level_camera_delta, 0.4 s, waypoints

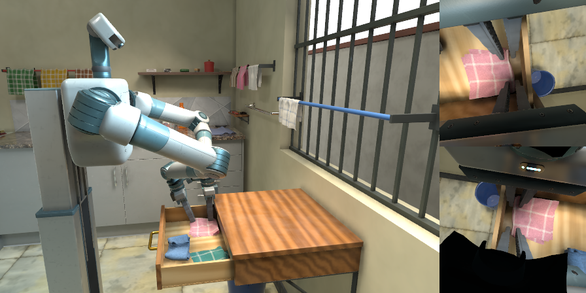R -136 638 1226, 35 93 6, 16 0 -99, 16. L -50 640 1241, 5 100 1, -16 0 99, 16. Base. Camera 1372, 0 23 97, 100 1 0

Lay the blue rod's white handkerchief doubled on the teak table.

R494442502500499500500 L491442501500499499500 B500500500
